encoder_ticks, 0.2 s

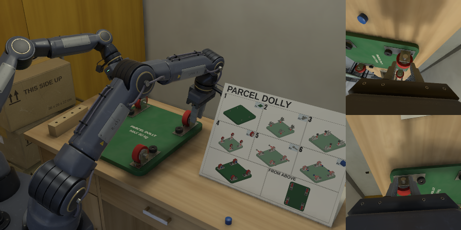R joints -8 54 -30 44 17 84 -101, 639 -235 824, 0 22 -98, -100 0 0, 28. L joints 8 59 33 47 -7 76 -75, 640 57 846, -2 -65 -76, 100 4 -6, 38. Torso joints 337. Base. Camera -411 -912 1550, 70 52 -50, 59 -81 -2
1952,2664,1709,2553,2239,3005,896,28,2139,2714,2420,2586,1966,2914,1198,38,337,0,0,2048

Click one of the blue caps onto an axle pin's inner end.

1955,2659,1710,2525,2235,3035,902,28,2141,2705,2396,2604,2001,2930,1337,40,337,0,0,2048
